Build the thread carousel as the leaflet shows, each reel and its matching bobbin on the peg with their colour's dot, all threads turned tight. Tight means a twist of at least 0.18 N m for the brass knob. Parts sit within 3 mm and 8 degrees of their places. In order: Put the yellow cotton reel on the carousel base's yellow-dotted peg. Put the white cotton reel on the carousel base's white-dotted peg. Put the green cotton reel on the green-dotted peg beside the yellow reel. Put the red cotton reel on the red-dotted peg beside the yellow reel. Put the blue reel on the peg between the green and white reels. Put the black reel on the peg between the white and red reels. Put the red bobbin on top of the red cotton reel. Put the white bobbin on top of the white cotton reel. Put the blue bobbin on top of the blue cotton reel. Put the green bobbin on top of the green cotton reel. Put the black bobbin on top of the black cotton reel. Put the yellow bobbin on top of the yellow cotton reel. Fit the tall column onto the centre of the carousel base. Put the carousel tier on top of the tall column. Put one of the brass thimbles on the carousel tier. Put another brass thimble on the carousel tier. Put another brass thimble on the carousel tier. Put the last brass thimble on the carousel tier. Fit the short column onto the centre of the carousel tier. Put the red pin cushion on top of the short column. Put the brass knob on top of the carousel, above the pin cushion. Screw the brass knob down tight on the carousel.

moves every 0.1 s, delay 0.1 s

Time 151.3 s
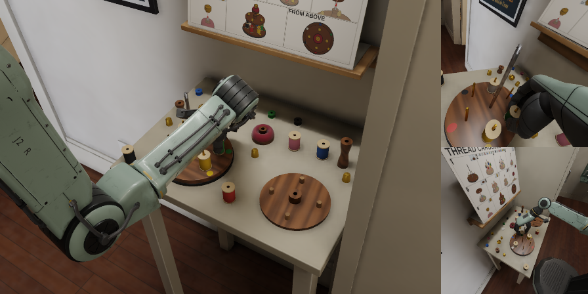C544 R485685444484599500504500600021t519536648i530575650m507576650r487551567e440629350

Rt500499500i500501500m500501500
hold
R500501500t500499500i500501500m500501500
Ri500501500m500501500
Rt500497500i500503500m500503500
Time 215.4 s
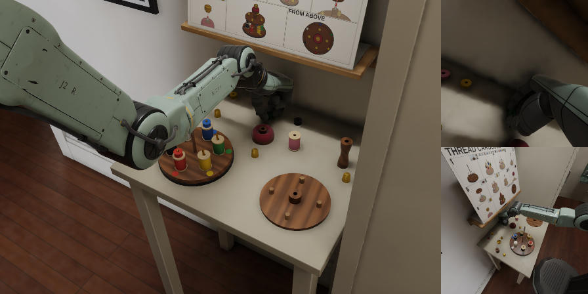C544 R517694479500600500574500568012t519540648i530572650m509572650r487549571e456618382

R492484495r500501497
R484484491
R474484487500499500500t501508498i500495499m500497499r500501498
R466483483500497500500r500501499
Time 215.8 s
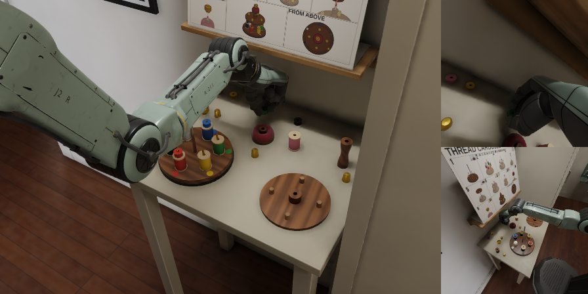C544 R512686476500600500573500568012t519540648i530572650m508571649r487550568e453621378

R463484478499496500500
R465484474499496501500t501508498
R473484469500496501500
R481484465500495501500
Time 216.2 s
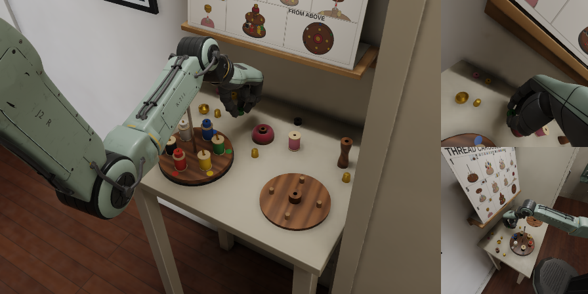C544 R497679466501600501570499572012t519541648i531572650m508571649r487551567e443627365

R484483462499495501500
R485483462499495501500
R484486468
R484490476
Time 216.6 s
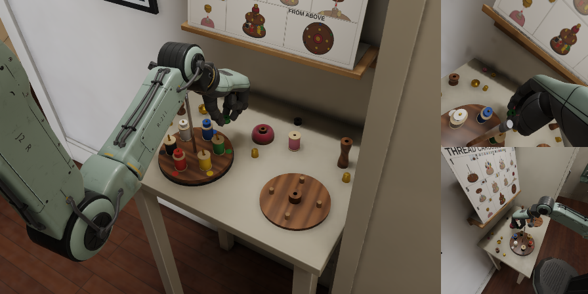C544 R489671450500600501565499576012t519541648i531572650m508571649r487551567e436630349

R488497485499499500500
R493504492
R497506497
R500505500
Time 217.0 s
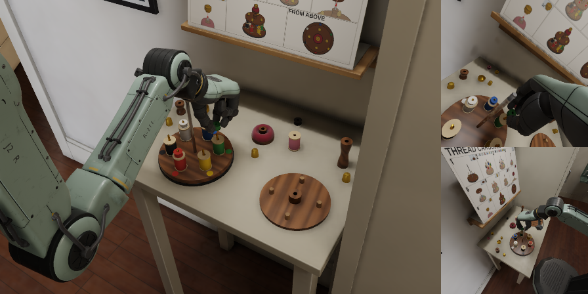C544 R484670444500600500564499577012t519541648i531572650m508571649r487551567e432630342

hold
hold
hold
R500503500
R500507500
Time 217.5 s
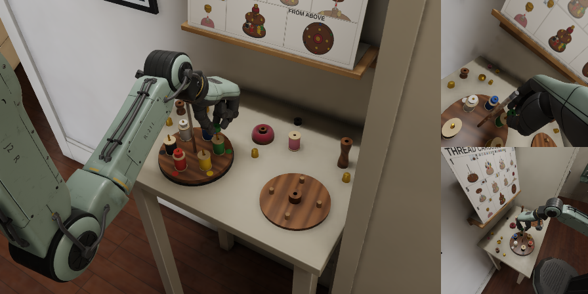C544 R484671444500600500564500577012t519541648i531572650m508571649r487551567e432630342

R500507500
R500505500
R500505499
R500505499
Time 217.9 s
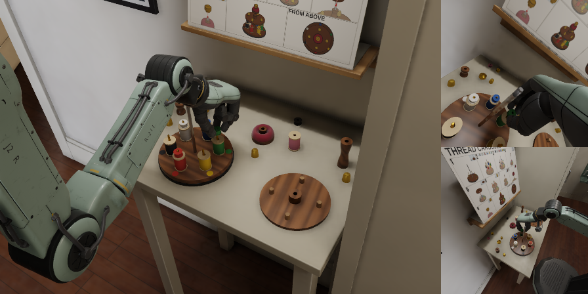C544 R484674444500600500564500577012t519541648i531572650m508571649r487551567e432630341

hold
hold
Ri498494498m500496499
hold
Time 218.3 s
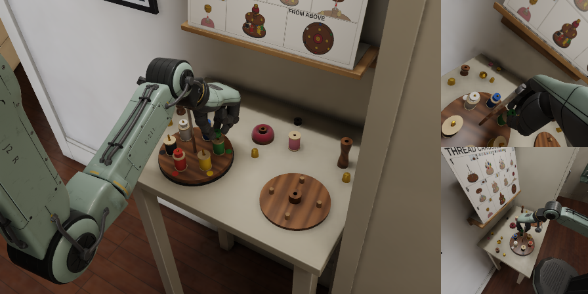C544 R484675444500600500564500577012t519541648i531572650m508571649r487551567e432630341

R500501500
R500504500
R500507500
R499507500
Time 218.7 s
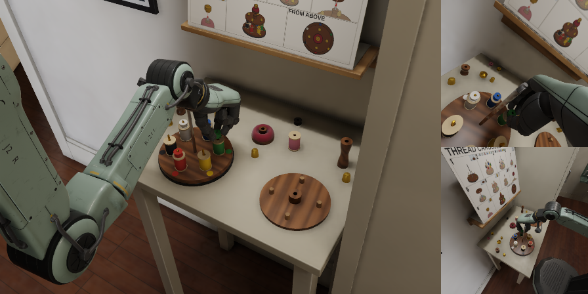C544 R485676444500600500564500577012t519541648i530572650m508571649r487551567e432630341

R499505499t501506499i500496499m500498499
R500503499t500502500i500499500m500499500
Rt500499500i500501500m500501500
R500501500
